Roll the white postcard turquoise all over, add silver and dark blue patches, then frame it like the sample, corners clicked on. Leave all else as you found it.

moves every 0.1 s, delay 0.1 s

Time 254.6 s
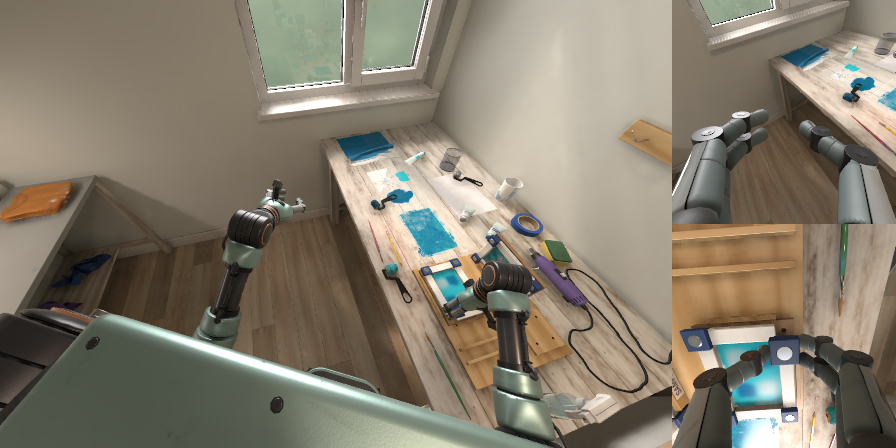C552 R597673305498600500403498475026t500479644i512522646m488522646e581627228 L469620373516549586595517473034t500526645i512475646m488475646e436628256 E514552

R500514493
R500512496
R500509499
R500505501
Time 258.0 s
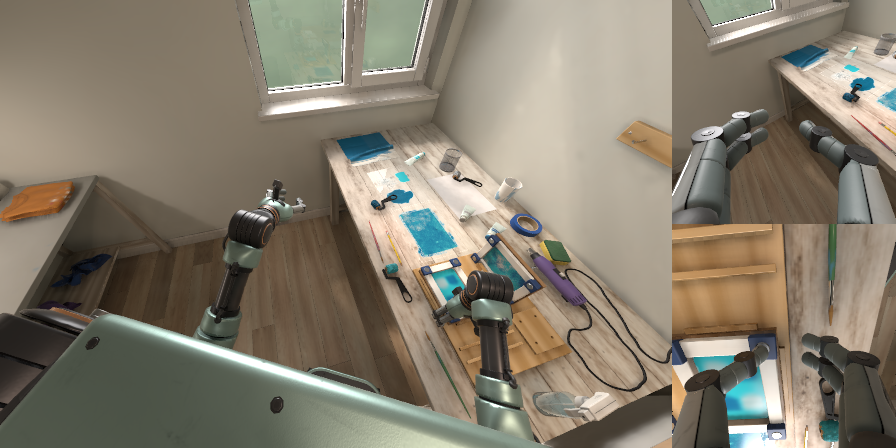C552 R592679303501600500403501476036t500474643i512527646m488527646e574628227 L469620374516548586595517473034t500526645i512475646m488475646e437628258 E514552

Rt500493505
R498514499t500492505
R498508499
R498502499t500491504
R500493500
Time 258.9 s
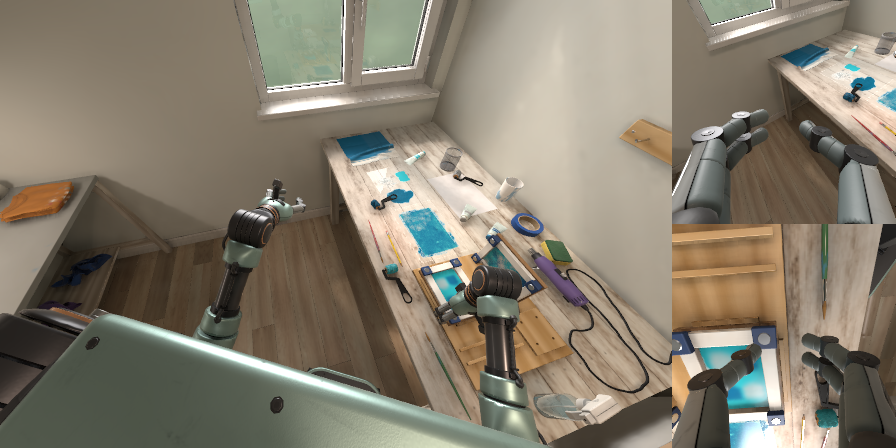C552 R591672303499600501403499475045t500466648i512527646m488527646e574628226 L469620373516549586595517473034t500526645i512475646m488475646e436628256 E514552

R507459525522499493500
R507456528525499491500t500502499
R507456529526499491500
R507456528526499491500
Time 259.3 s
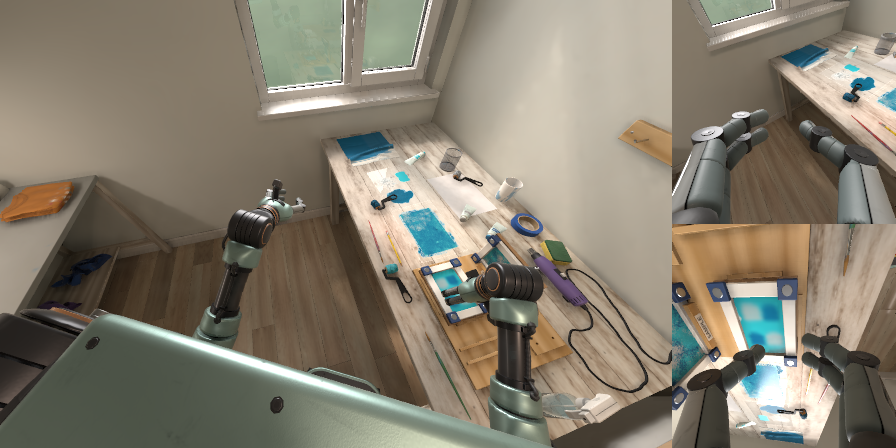C552 R594655315508595531404516476040t500470646i512527646m488527646e576628223 L469620373516549586595517473034t500526645i512475646m488475646e436628257 E514552

R508455528526499490500
R508456528526499490500
R507458528525499490500
R506463524522499492500
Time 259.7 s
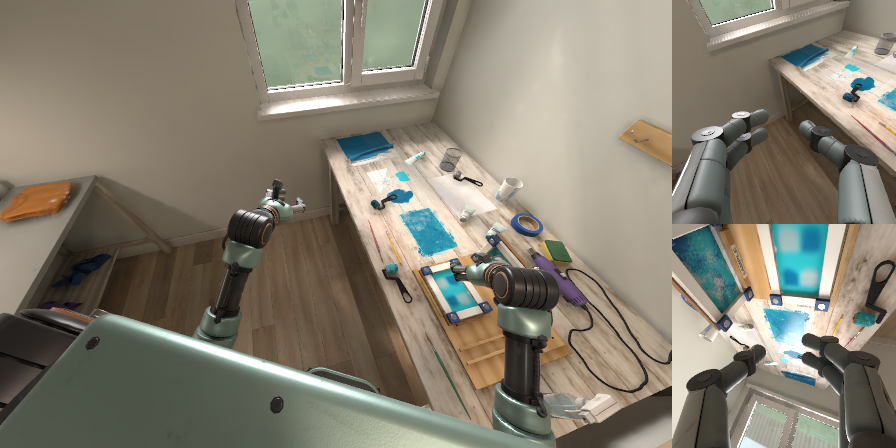C552 R598635328520574564409538485039t500471645i512527646m488527646e576628220 L469620373516549586595517473034t500526645i512475646m488475646e436628257 E514552

R505470520518500493500
R504478515514500495500
R502485509509500497500
R501492503504500498500
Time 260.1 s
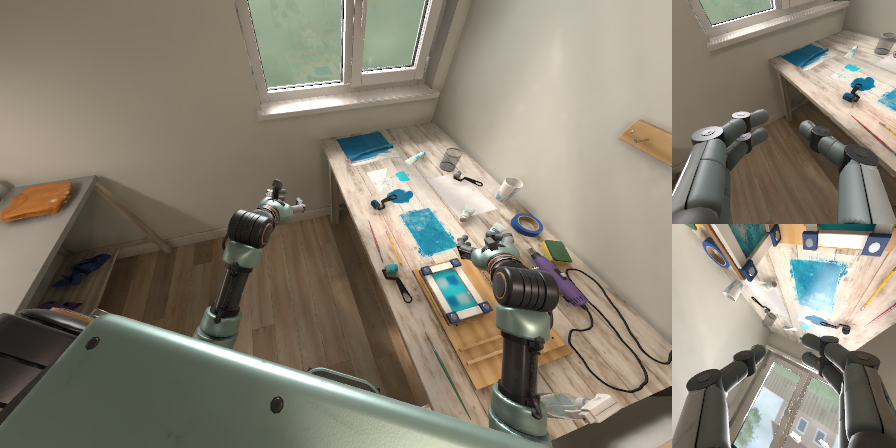C552 R600622338526552582413550496039t500471645i512527646m488527646e574628221 L469620373516549586595517473034t500526645i512475646m488475646e436628257 E514552

hold
hold
R500500499
hold
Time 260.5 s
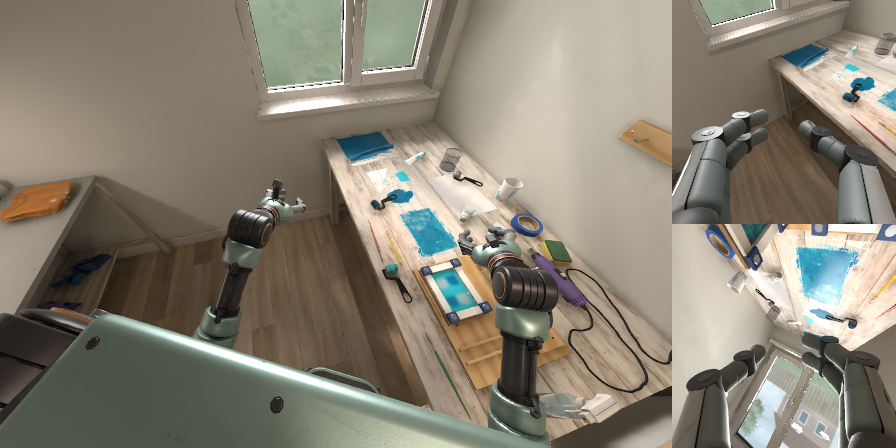C552 R600619339527548583414551498039t500471645i512527646m488527646e574628221 L469620373516549586595517473034t500526645i512475646m488475646e436628257 E514552

hold
R500500499
hold
hold
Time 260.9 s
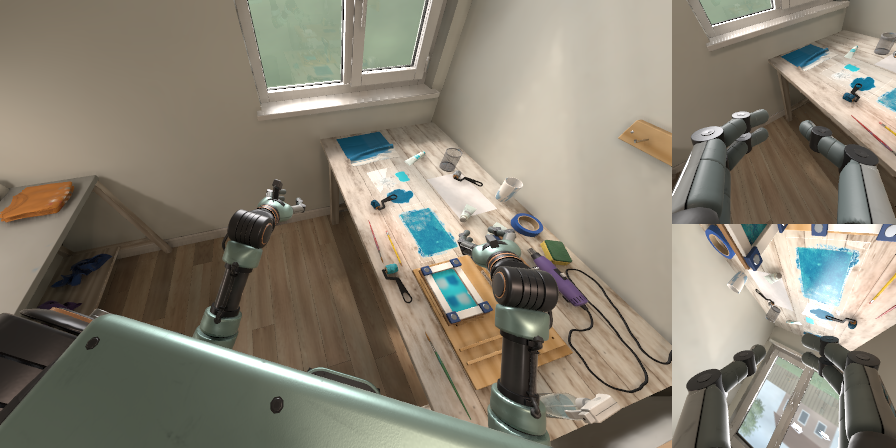C552 R601620339527548583414551498039t500471645i512527646m488527646e574628221 L469620373516549586595517473034t500526645i512475646m488475646e436628256 E514552

hold
hold
hold
hold
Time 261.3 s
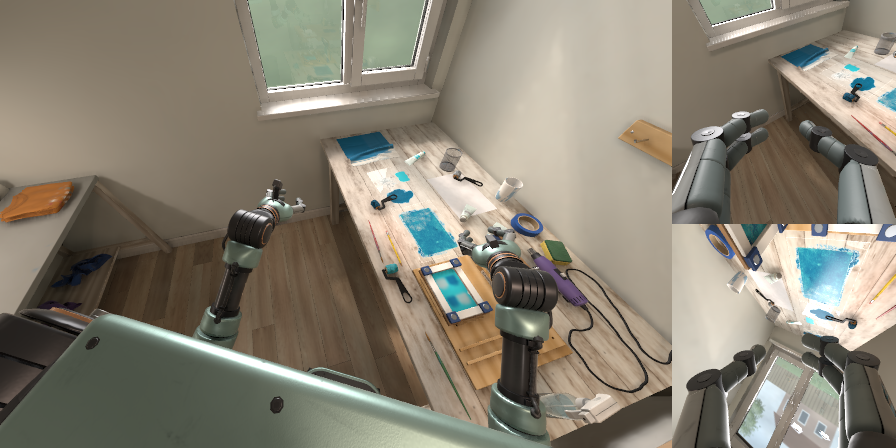C552 R601620339527548583414551498039t500471645i512527646m488527646e574628221 L469620373516549586595517473034t500526645i512475646m488475646e436628257 E514552

done
